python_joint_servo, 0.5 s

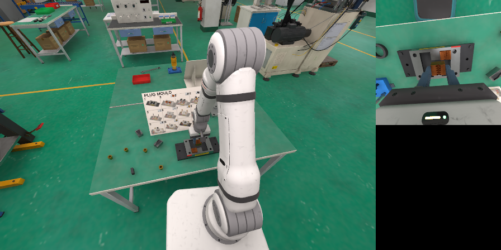R joints -7 29 131 1 20 -1, 445 45 919, 1 0 -100, -12 99 0, 36. Torso joints 574. Base. Camera 0 144 1601, 64 -5 -76, -8 -100 0
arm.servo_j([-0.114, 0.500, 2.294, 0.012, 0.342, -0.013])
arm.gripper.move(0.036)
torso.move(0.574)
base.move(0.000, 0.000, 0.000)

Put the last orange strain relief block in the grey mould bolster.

arm.servo_j([-0.003, 0.573, 2.333, -0.017, 0.229, -0.105])
arm.gripper.move(0.000)
